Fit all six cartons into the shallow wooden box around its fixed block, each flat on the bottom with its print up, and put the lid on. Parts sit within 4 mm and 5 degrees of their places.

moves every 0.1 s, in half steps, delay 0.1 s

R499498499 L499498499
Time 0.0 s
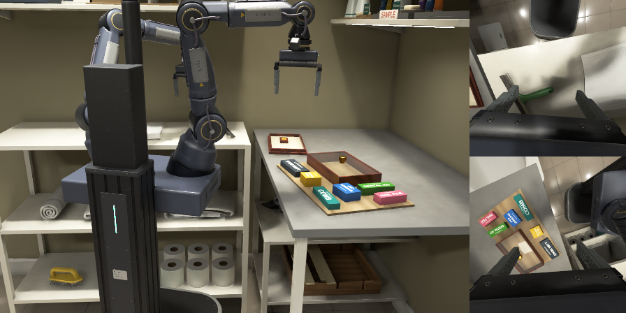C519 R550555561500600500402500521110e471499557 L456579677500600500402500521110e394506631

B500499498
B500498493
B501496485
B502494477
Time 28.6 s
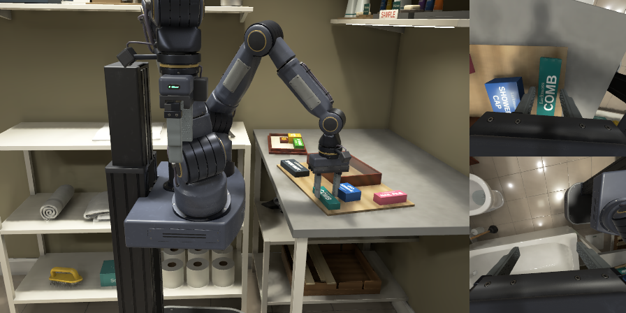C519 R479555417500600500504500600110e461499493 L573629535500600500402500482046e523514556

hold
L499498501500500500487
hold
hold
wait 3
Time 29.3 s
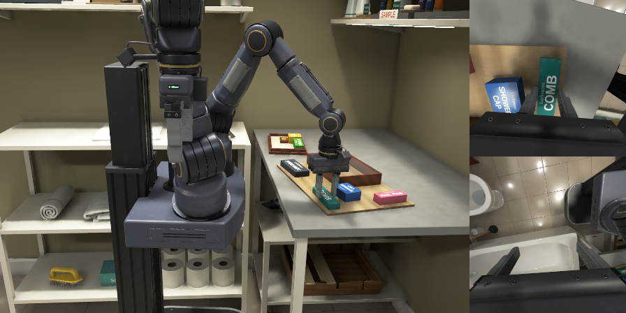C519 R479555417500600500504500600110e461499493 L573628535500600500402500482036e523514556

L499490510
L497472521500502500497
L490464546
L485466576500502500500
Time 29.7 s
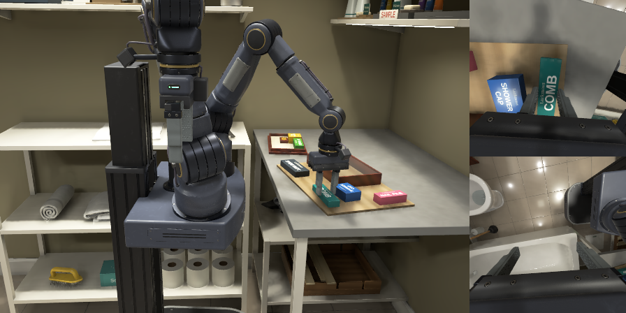C519 R479555417500600500504500600110e461499493 L573626537500600500402500483035e521512558

L482476595500504500500
L480484607500506500500
L479490608500506500500
L480492610500504500500
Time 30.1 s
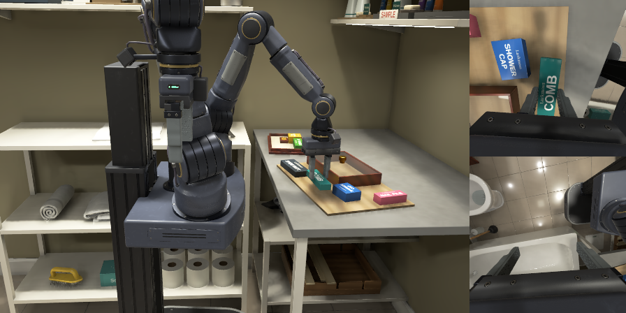C519 R479555417500600500504500600110e461499493 L570620556500600500401500486035e517506572

L480494607501504501500
L480496607501506501500
L480496607500506500500
L480494607500504500500
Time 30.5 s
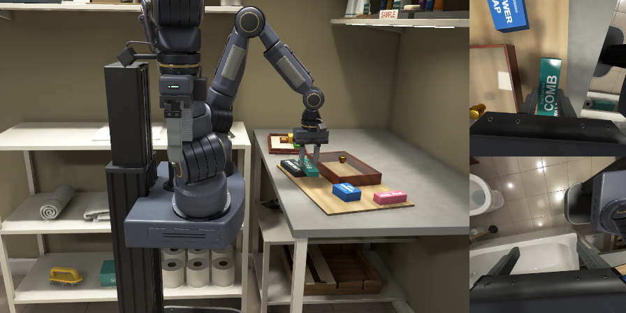C519 R479555417500600500504500600110e461499493 L566619577500600500401500489035e514502587

L481494605501504501500
L481496605501504501500
L482496608501504499500
L480494610501506499500
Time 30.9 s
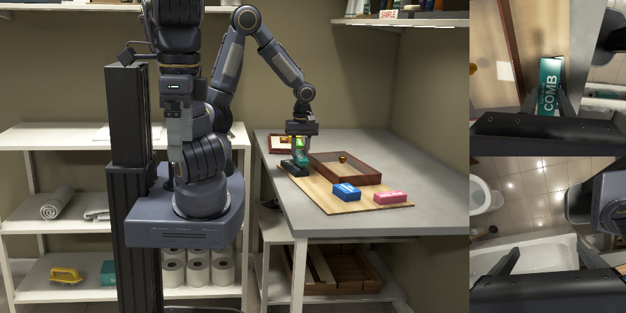C519 R479555417500600500504500600110e461499493 L562618603500600499400500493035e510502599

L480494610500506500500
L481496605500504500500
L481496605501504501500
L480494607501506501500
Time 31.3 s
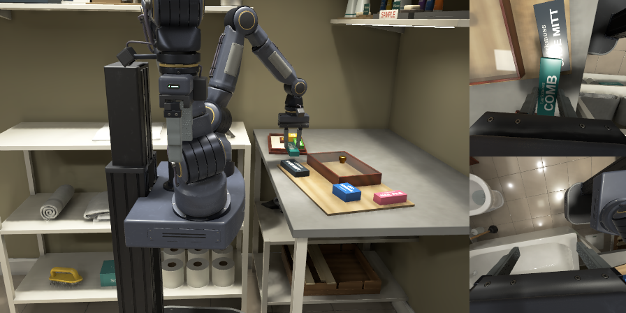C519 R479555417500600500504500600110e461499493 L558617627500600499400500497035e507503608

L480496604
L481496605501504499500
L481498605501506499500
L481502605500506500500
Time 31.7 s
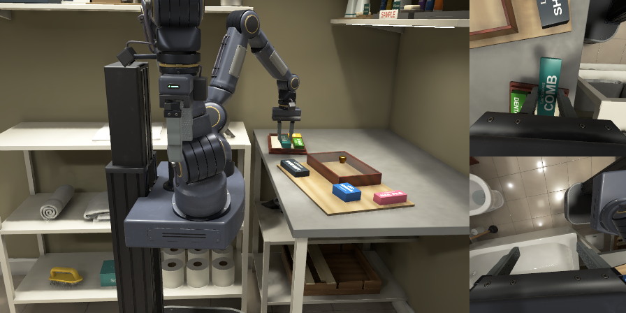C519 R479555417500600500504500600110e461499493 L554617650500600499400500500035e509505614

L481508603501506501500
L482514595
L485518581501504499500
L488522560
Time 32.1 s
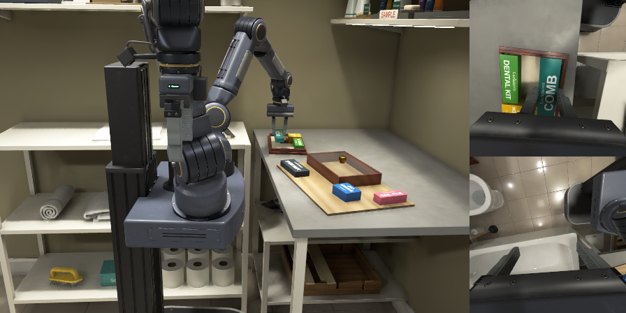C519 R479555417500600500504500600110e461499493 L550618673500600500400500504035e516511622

L493518534
hold
hold
hold
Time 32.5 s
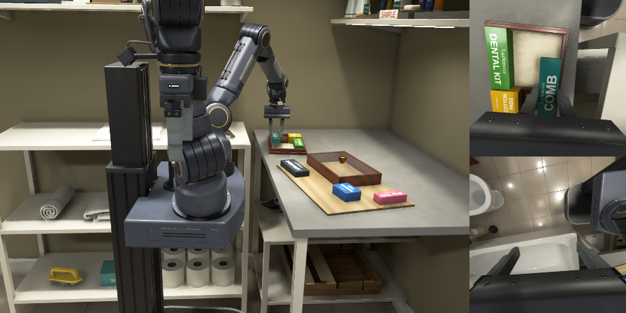C519 R479555417500600500504500600110e461499493 L549622682500600499400500506035e520516627

hold
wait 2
L500498497
hold
hold
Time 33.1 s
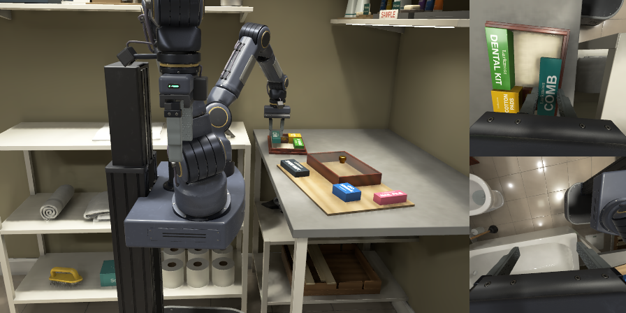C519 R479555417500600500504500600110e461499493 L549622681500600500400500506035e520516627

hold
L500512497
L498524496500502500500
L497526497
L499520499
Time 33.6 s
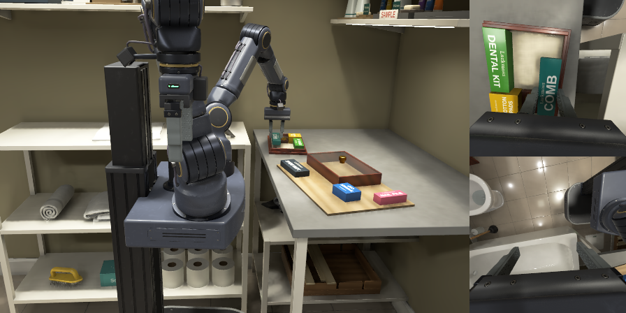C519 R479555417500600500504500600110e461499493 L549625681500600500400500506035e521517627

L499510499
hold
hold
L500500500500500500540
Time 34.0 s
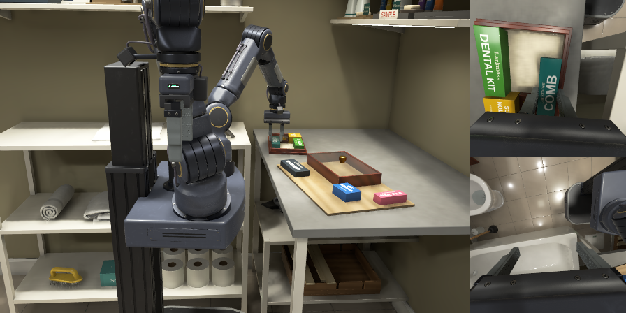C519 R479555417500600500504500600110e461499493 L549627681500600500400500506035e522518628

L500500500500500500540
L499500499500500500540
L499500499500500500540
L497498500500500500531
L500498500
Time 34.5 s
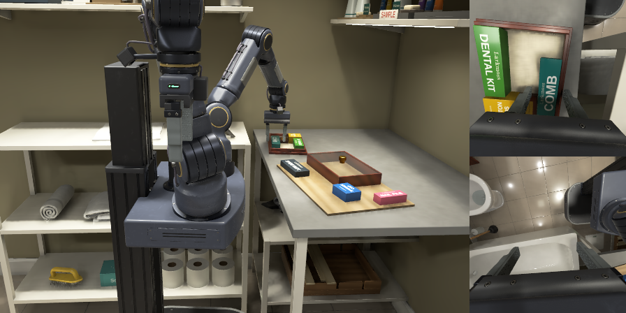C519 R479555417500600500504500600110e461499493 L549628681500600500400500506068e522518628

hold
hold
L499486499
L498466496
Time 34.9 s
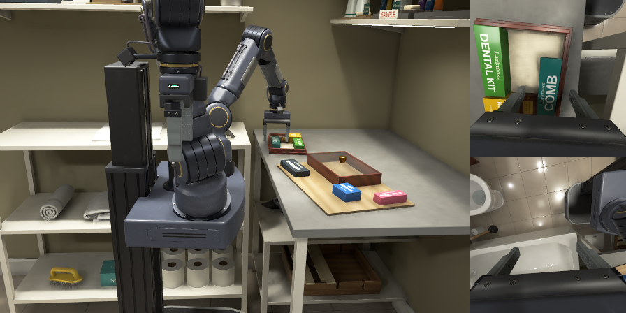C519 R479555417500600500504500600110e461499493 L549628681500600500400500506084e522518628

L506456473500506500500
L517460437500514500500
L526472413500520500500
L529482401501524501500
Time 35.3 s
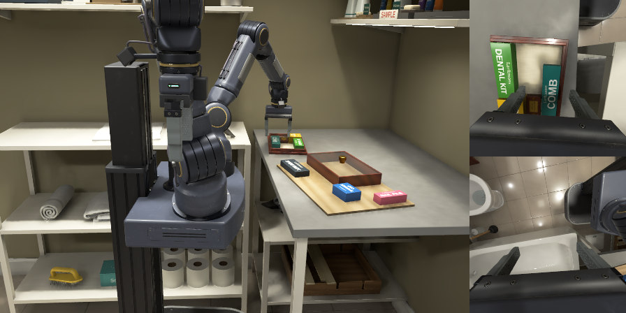C519 R479555417500600500504500600110e461499493 L551620674500600500401500511084e517512623

L529490398500526500500
L531494395499526501500
L530496397499524501500
L531496395500524500500
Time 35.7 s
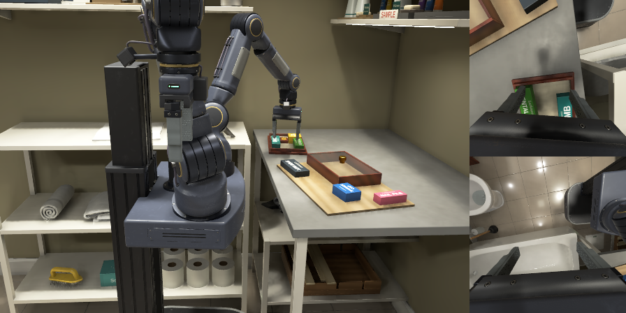C519 R479555417500600500504500600110e461499493 L557617653500600500405500530084e512507616

L530496397500524500500
L530496397499526499500
L530496397499526499500
L530496397500524500500
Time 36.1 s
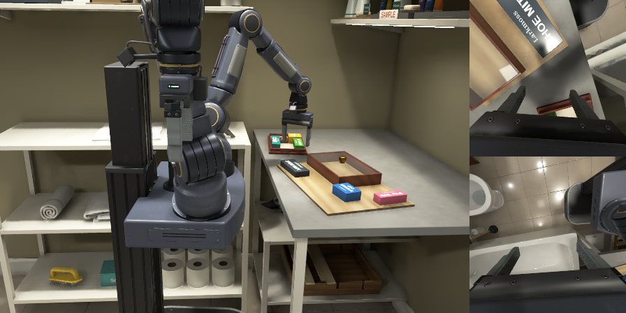C519 R479555417500600500504500600110e461499493 L564617630500600500412500547084e510505610

L530496397500524500500
L530496400499524501500
L530496400497526500500
L531496395499526499500
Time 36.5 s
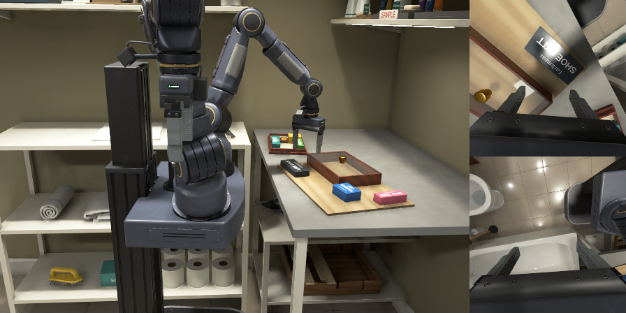C519 R479555417500600500504500600110e461499493 L570616610500600501421499561084e514504604

L530496397500524500500
L531496395500524500500
L529498398499524499500
L529498398499526499500
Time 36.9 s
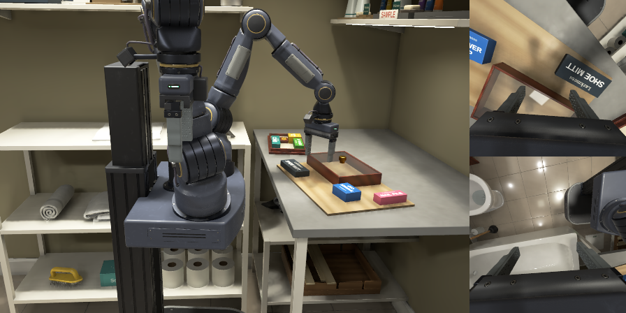C519 R479555417500600500504500600110e461499493 L578615584499600501435499576084e520505595

L530498400500526500500
L530500400500524500500
L527502403499524499500
L527506406499524499500
